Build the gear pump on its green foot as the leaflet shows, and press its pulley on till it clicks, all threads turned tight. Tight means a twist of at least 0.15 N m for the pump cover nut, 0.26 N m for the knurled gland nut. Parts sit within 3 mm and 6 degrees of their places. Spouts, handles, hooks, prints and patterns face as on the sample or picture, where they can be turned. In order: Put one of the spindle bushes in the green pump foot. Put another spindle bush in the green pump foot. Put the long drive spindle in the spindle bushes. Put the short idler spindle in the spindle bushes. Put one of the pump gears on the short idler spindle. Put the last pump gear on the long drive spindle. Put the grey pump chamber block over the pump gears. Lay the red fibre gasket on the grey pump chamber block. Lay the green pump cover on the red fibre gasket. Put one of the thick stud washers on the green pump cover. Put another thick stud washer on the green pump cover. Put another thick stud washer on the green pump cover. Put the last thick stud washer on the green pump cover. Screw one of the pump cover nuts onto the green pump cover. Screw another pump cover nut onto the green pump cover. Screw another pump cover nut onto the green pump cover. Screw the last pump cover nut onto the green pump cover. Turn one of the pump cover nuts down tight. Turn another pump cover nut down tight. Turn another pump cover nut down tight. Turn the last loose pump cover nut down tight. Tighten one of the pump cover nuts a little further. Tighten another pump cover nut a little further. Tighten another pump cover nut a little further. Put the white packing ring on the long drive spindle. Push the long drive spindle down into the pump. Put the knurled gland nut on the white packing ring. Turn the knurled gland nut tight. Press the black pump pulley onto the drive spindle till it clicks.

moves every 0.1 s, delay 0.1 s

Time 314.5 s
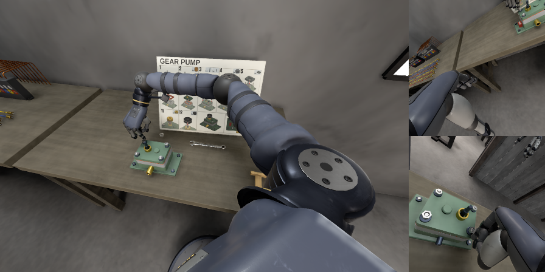C548 R438614348500600500456500410000t521544580i517547624m506543574r490540566l478538559e521558349 L366581228500600500520500402096t515512623i521394624m504394625r487393622l472396602e400548132 E458548

R481498486i499502501
R471499497i499504502
R480499511
R492498519 L493504501
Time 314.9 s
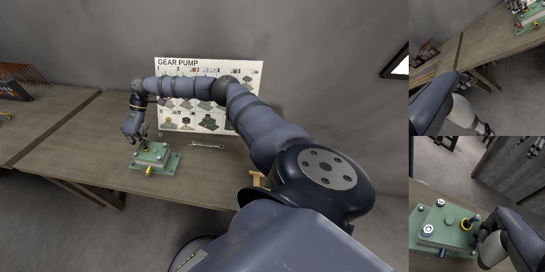C548 R433614344503600499457500410000t521543581i519538621m506543574r490540566l478538559e513560350 L365579228499600501520501402096t515512623i521394624m504394625r487393622l472396602e396548134 E458548

R502498515501500503500i498508503e513495504 L492505502
R507500505i498507502e517496505 L494504502
R499500492i498507502e505498502
R488500484i498508502e490499498 L501499500
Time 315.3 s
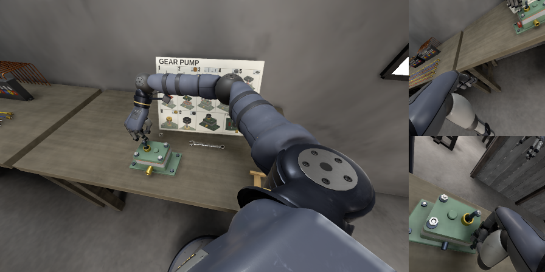C548 R438614346500600500456500410000t521544580i518545624m506543574r490540566l478538559e521558350 L366581227500600500520500402096t515512623i521394624m504394625r487393622l472396602e400548131 E458548

R478498487i497511503 L501499500
R472497494i496515505
R482499511i497512503 L494503501
R504502520i499502500
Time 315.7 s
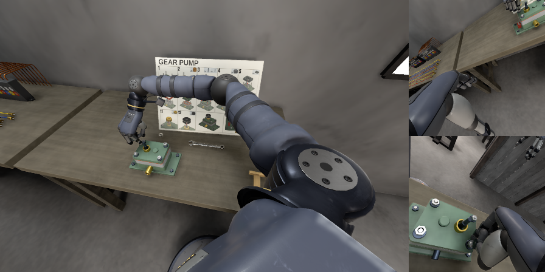C548 R430613344500600500456500410000t521544580i517552626m506543574r490540566l478538559e513558349 L365580228500600500521500402096t515512623i521394624m504394625r487393622l472396602e399548133 E458548

R523500517i501496499 L503498503
R529499505 L506497501
R516500488
R500500474i500497499
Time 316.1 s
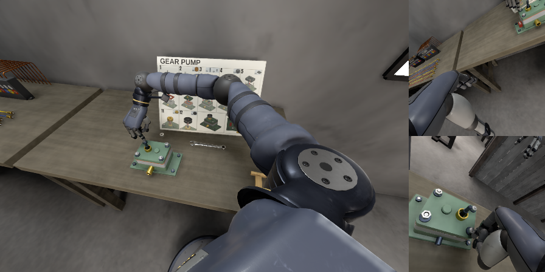C548 R438614348500600500456500410000t521544580i517549625m506543574r490540566l478538559e521559349 L366580228500600500520500402096t515512623i521394624m504394625r487393622l472396602e399548132 E458548

R483496482i500501500e485496497
R474497492i499504502
R474496505i499508503 L497502500
R481496514i499507502
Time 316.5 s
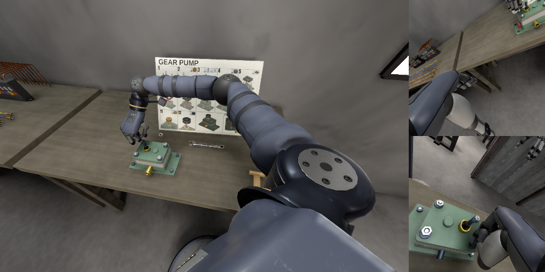C548 R430612344500600500456500410000t521544580i518546624m506543574r490540566l478538559e513558349 L365580228500600500521500402096t515512623i521394624m504394625r487393622l472396602e399548133 E458548

R492498509i499502501 L499501500
L502498499
R503498499i500501500 L503498499
hold
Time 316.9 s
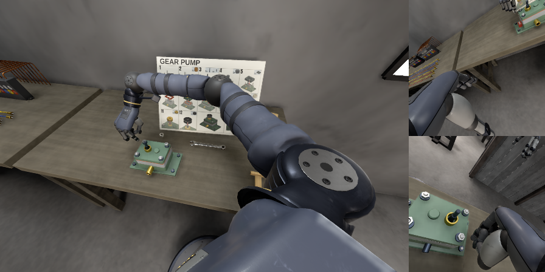C548 R429611346500600500456500410000t521544580i517548625m506543574r490540566l478538559e510558348 L365580227500600500521500402096t515512623i521394624m504394625r487393622l472396602e399548132 E458548

R499501500
R500504495
R503506491
R509504501 L501499500
